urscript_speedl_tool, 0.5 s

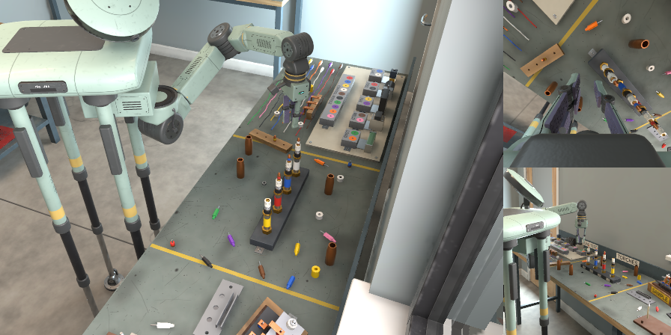R 129 798 1187, 0 100 0, 39 0 -92, 24. Base. Camera 1854, 0 64 77, 100 0 0

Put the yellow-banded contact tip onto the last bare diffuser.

speedl(in_tool([0.027, -0.157, 0.126, -0.01, 0.01, -1.65]), a=5)
rq_move(204)
set_base([0.000, 0.000, 0.000])
